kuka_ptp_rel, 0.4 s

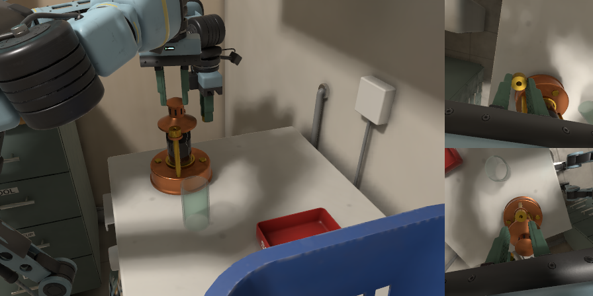R joints 131 10 -86 82 -76 99 162, 494 3 236, 0 -1 -100, -100 -3 0, 32. L joints 122 32 -96 86 -83 88 70, 559 170 115, -1 0 -100, 27 -96 0, 24. Torso joints 418. Base. Camera 553 -681 537, 5 85 -52, 100 -6 -1

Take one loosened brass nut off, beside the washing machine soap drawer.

R: PTP_REL {A1 -0.02, A2 -0.25, A3 0.01, A4 -0.36, A5 0.08, A6 0.23, A7 0.07}
L: PTP_REL {A1 -6.13, A2 -0.97, A3 -0.36, A4 -7.93, A5 -3.95, A6 -3.56, A7 -45.00}
L: GRIP(12.7)
